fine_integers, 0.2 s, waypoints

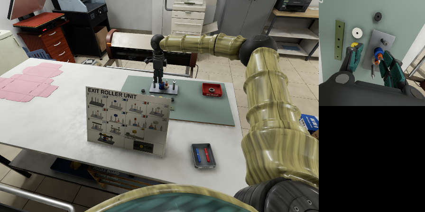R 885 -369 139, 1 0 -100, 85 -53 1, 55. Base. Head -24 46. Camera 124 -34 725, 64 -28 -72, -41 -91 0
88464,-36918,13865,27485,15139,76,5489,0,0,0,-4215,7989

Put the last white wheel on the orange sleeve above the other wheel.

85841,-32861,13431,27517,15160,12,5489,4,1,-2,-4199,7985
